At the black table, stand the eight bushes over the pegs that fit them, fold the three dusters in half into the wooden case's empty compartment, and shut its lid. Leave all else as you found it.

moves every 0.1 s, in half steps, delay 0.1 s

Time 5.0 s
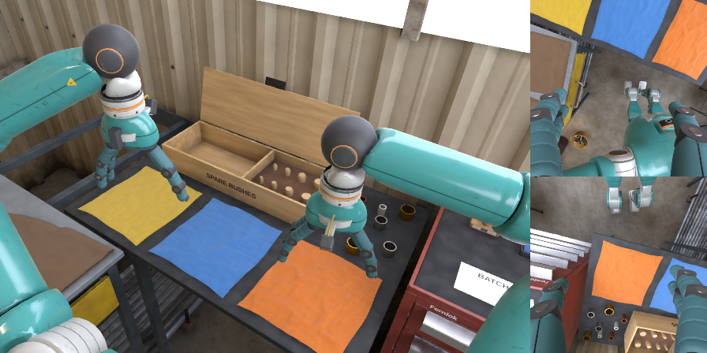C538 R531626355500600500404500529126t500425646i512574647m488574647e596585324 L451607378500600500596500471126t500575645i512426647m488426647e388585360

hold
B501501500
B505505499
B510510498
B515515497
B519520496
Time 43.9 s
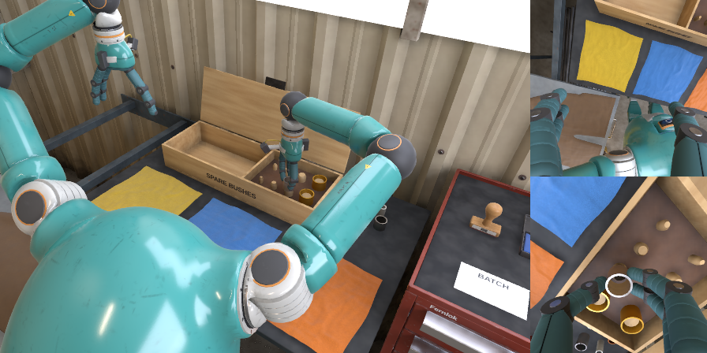C538 R523670462501600500482500598025t500477646i512519646m488521646e565606401 L422607453500600500593500463126t500575645i512426647m488426647e358585440

R500502500
R502506501
R502508501
R502510501
R500510500
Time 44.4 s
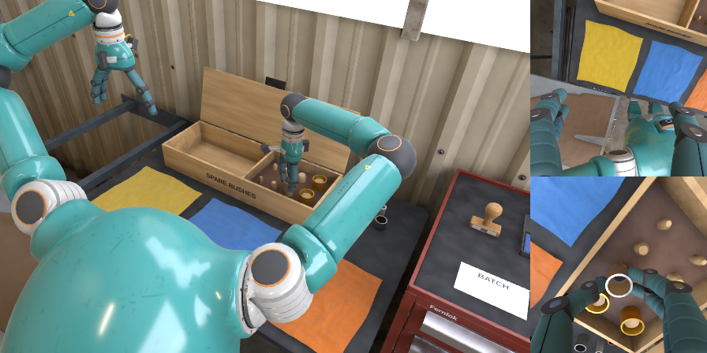C538 R524671462501600500483500598025t500477646i512519646m488521646e565607401 L422607453500600500593500463126t500575645i512426647m488426647e358585440

R500510500
R500510500
R500510500
R500510500
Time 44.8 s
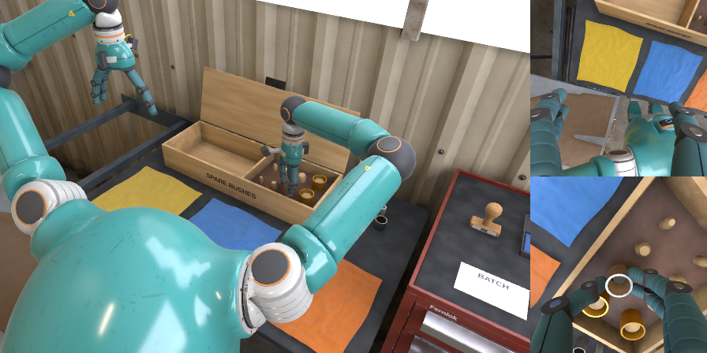C538 R524674462501600500482500598025t500477646i512519646m488521646e565608401 L422607453500600500593500463126t500575645i512426647m488426647e358585440

R500508500
R500508500
R500510500
R500510500
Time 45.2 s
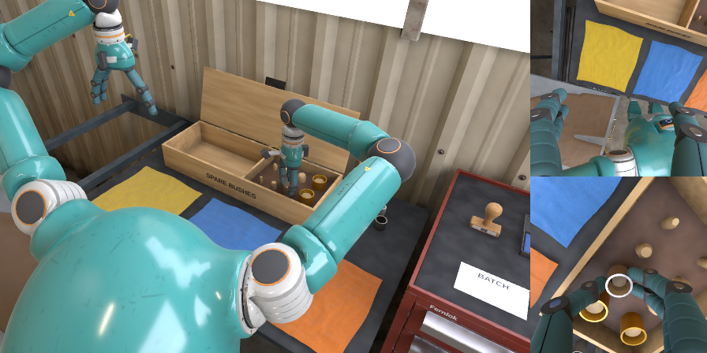C538 R524675463501600500482500598025t500477646i512519646m488521646e565609401 L422607453500600500593500463126t500575645i512426647m488426647e358585440

R500510500
R500508500t500510497
R500498500t500512496i500493498m500491497
hold
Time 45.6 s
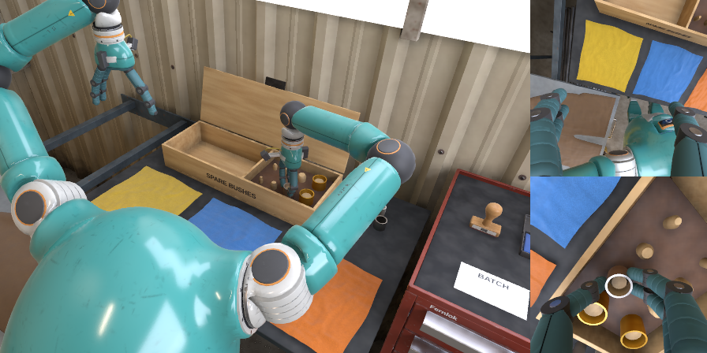C538 R524676463501600500483500598025t500478646i512519646m488521646e565609401 L422607453500600500593500463126t500575645i512426647m488426647e358585440

R500500500
hold
hold
hold
Rt500507498i500496499m500494498
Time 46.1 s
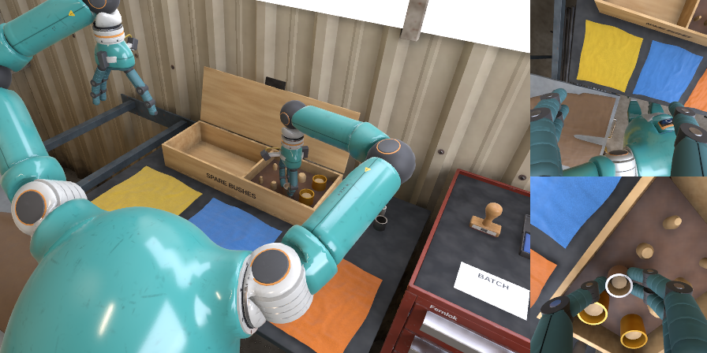C538 R524676462501600500482500598027t500476646i512520646m488522647e565609401 L422607453500600500593500463126t500575645i512426647m488426647e358585440

Rt500501500i500499500m500499500
Rt500499500i500501500m500501500
Rt500497500i500503500m500502500
Rt500497500i500504500m500504500
Rt500496500i500504500m500504500
Rt500498500i500504500
Ri500503500
hold
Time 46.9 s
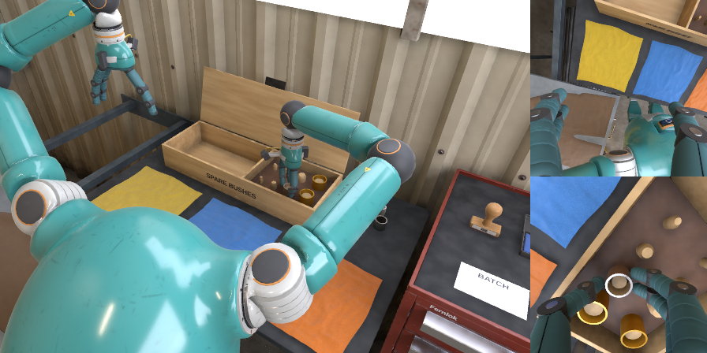C538 R524676462501600500482500598036t500473646i512525646m488526647e565609401 L422607453500600500593500463126t500575645i512426647m488426647e358585440

Ri500502500
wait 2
R500496500t500495500i500505500m500505500
R500488500
R500478500
R500472500
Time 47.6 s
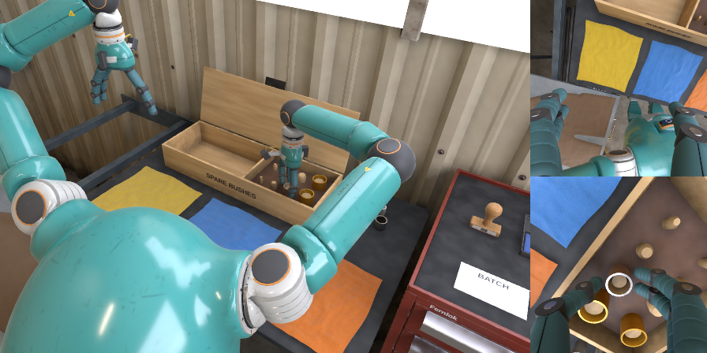C538 R524674462501600500482500598044t500469646i512530646m488530647e565608401 L422607453500600500593500463126t500575645i512426647m488426647e358585440

R508466498500498500500
R522466495500496500500
R543474490500494500500
R560484484500490500500
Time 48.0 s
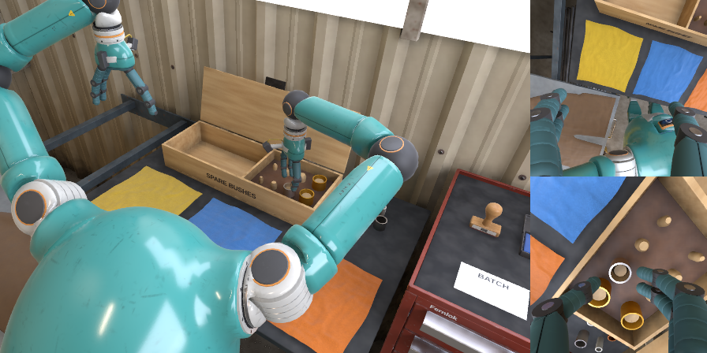C538 R527668462501600500481500598046t500468646i512531646m488531647e567606398 L422607453500600500593500463126t500575645i512426647m488426647e358585440

R578492479500484500500e534500458
R591496478500482500500e537500450
R595500476500484500500e535502449
R596504474498484499500
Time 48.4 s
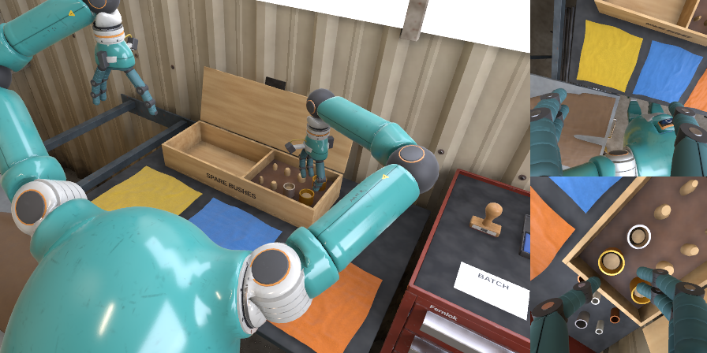C538 R544666457500600500470500595046t500468646i512531646m488531647e575607387 L422607453500600500593500463126t500575645i512426647m488426647e358585440

R593506475498484499500
R590510475500486500500
R586518475500488500500
R584524474501490498500
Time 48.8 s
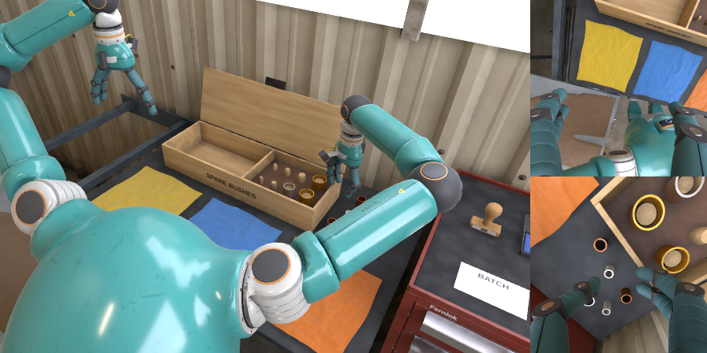C538 R564668451500600500459500591046t500468646i512531646m488531647e581610378 L422607453500600500593500463126t500575645i512426647m488426647e358585440

R581526474501492498500
R580526476500492500500e514508468
R569528478500494500500
R555530481500496500500
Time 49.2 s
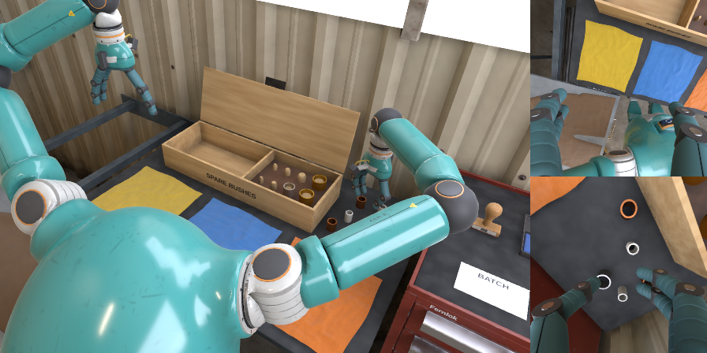C538 R582673446500600500454500589046t500468646i512531646m488531647e585612371 L422607453500600500593500463126t500575645i512426647m488426647e358585440

R538534486500496500500
R523538494
R508540498
R501540498
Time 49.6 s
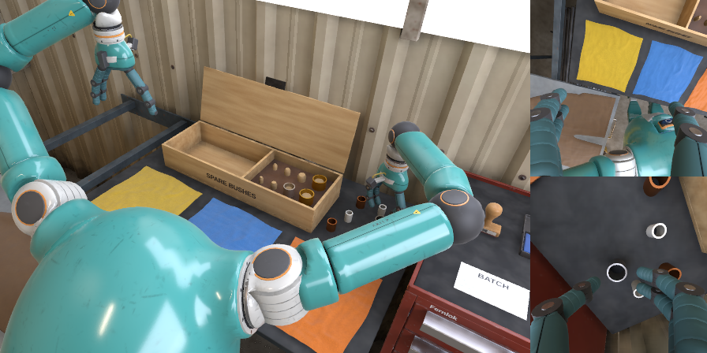C538 R589681443500600500452500588046t500468646i512531646m488531647e586615369 L422607453500600500593500463126t500575645i512426647m488426647e358585440

R498536499
R499530502
R500522500
R500514500
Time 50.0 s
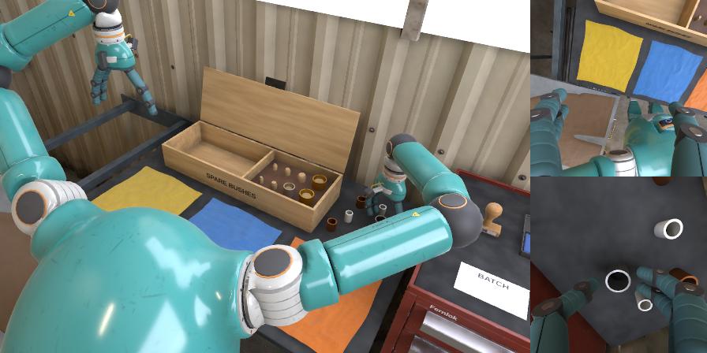C538 R589688443500600500452500588046t500468646i512531646m488531647e586618370 L422607453500600500593500463126t500575645i512426647m488426647e358585440

hold
hold
hold
Rt500506500i500495500m500495500
hold
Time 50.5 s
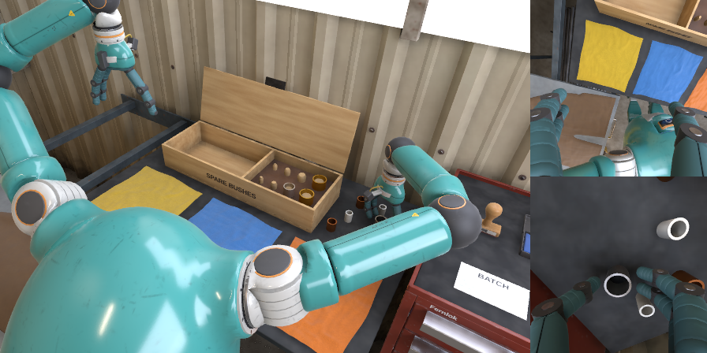C538 R589689443500600500452500588045t500469646i512530646m488530647e586618370 L422607453500600500593500463126t500575645i512426647m488426647e358585440

Rt500506500m500495500
Rt500506500i500495500m500495500
Rt500506500i500495500m500495500
Rt500506500m500495500
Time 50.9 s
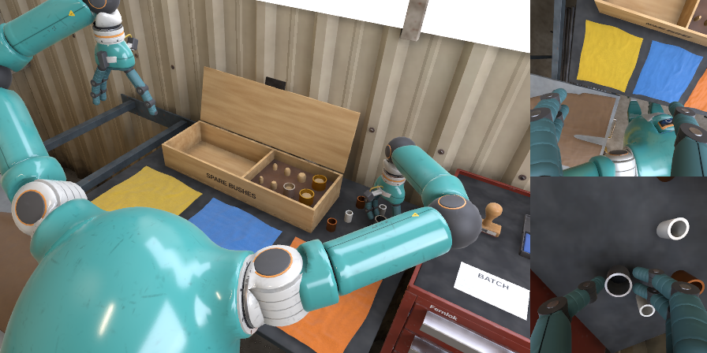C538 R589689443500600500452500588031t500476646i512524646m488524647e586618370 L422607453500600500593500463126t500575645i512426647m488426647e358585440

Rt500501499i500495500m500495500
Ri500495500m500499500
hold
Rt500502499i500501500m500498499
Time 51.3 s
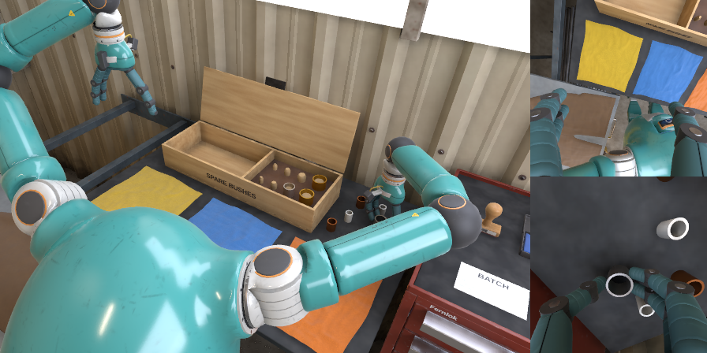C538 R589689443500600500452500588029t500476646i512520647m488523647e586618370 L422607453500600500593500463126t500575645i512426647m488426647e358585440

Rt500508498i500498499m500494498
Rt500512497i500495498m500492498
Rt500511497i500493498
Rm500492498
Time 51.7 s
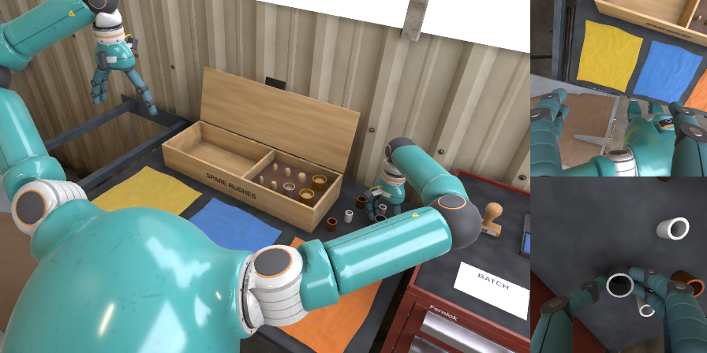C538 R589689443500600500452500588026t500478645i512520646m488522647e586618370 L422607453500600500593500463126t500575645i512426647m488426647e358585440

Rt500508497
hold
Rt500509497m500491497
R500498500
R500492500i500493498
R500480500t500510497
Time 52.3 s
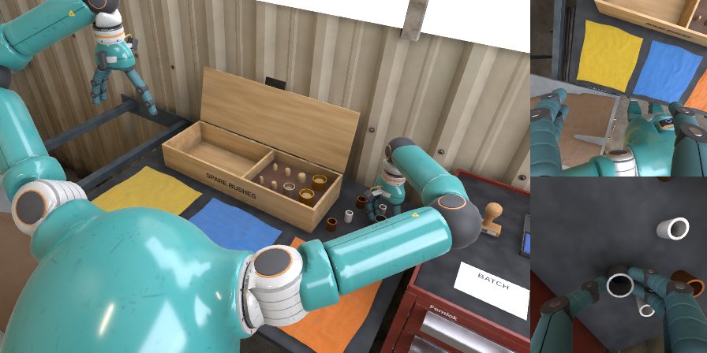C538 R589689443500600500452500588026t500478645i512520646m488522647e586618370 L422607453500600500593500463126t500575645i512426647m488426647e358585440

R500470500
R498462503m500490498
R491454506t500511496i500492497m500490497e494478506
R482452512498502499500t500513496i500491497m500489497
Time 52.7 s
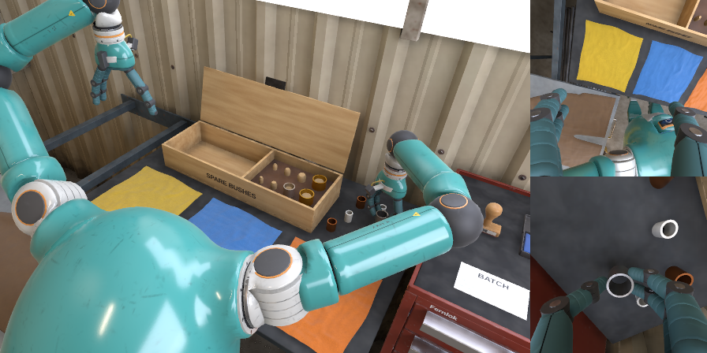C538 R588682443500600500452500588026t500478645i512520646m488522647e586615370 L422607453500600500593500463126t500575645i512426647m488426647e358585440

R471454519498504499500
R459458526500506500500
R450458532500506500500
R447462534500506500500
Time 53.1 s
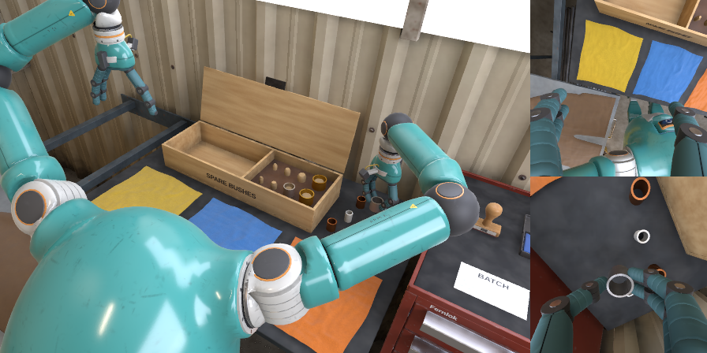C538 R581673448501600500455501589025t500478645i512519646m488522647e583612375 L422607453500600500593500463126t500575645i512426647m488426647e358584440

R444464538500506500500
R444470538500508500500
R441476540500508500500e473484542
R438486541500506500500
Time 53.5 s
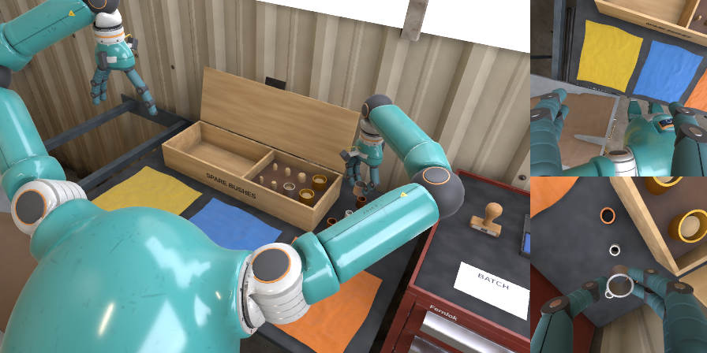C538 R569665456501600500459501591025t500478645i512519646m488522647e578609384 L422607453500600500593500463126t500575645i512426647m488426647e358585440

R435494541500506500500
R435498541502506501500
R437500542502508501500
R437502542500508500500
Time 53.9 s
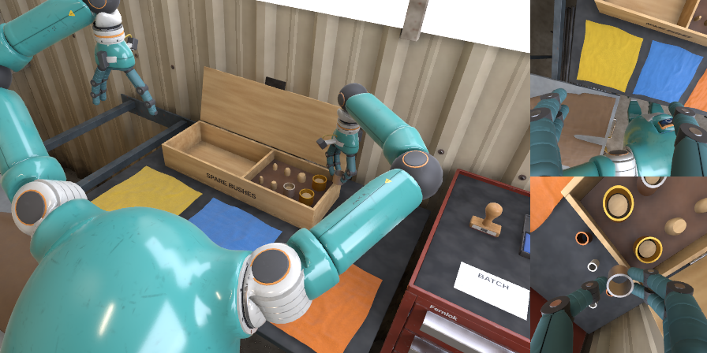C538 R556664465500600500464500593025t500478645i512519646m488522647e571609394 L422607453500600500593500463126t500575645i512426647m488426647e358585440

R435502541500506500500e458498549
R438502541500506500500e456496545
R442502538500506500500e457498541
R450508532500504500500
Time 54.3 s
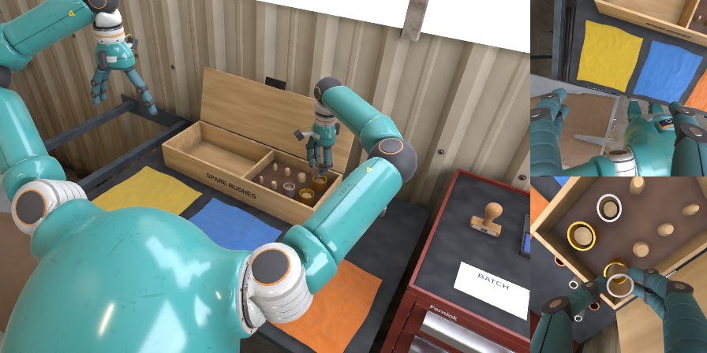C538 R542665474501600499469501595025t500478645i512520646m488522647e562608404 L422607453500600500593500463126t500575645i512426647m488426647e358585440

R463510524502504501500
R476516515
R487516508
R495516504
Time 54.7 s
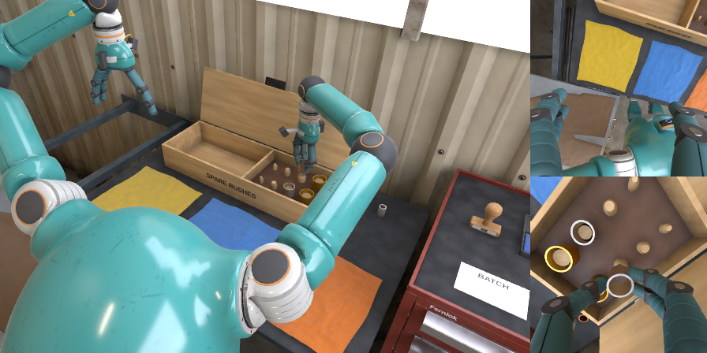C538 R535667479500600500471500596025t500478645i512520646m488522647e558610408 L422607453500600500593500463126t500575645i512426647m488426647e358585440

R499512502
hold
hold
hold
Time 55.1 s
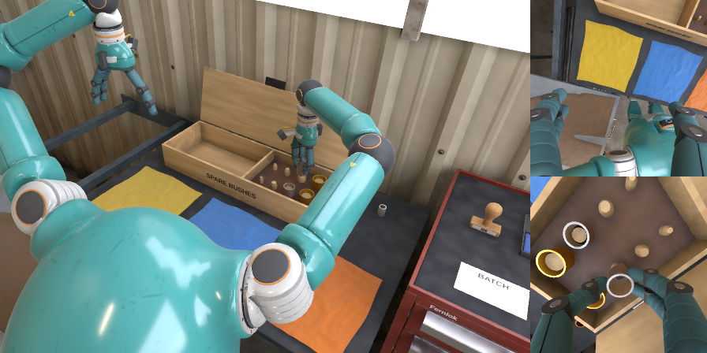C538 R535669479500600500471500596025t500478645i512519646m488522647e558611409 L422607453500600500593500463126t500575645i512426647m488426647e358585440

R500500500
R499504497
R499506497
R501508498
R501510498
R501510498
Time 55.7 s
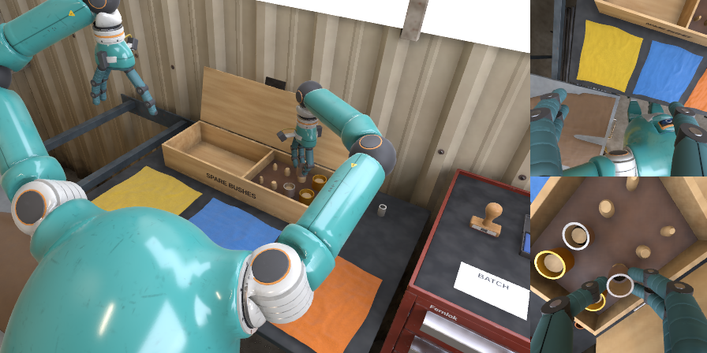C538 R535671479500600500471500596025t500478645i512519646m488522647e559612408 L422607453500600500593500463126t500575645i512426647m488426647e358585440

R500510500
R500512500
R500512500
R500510500
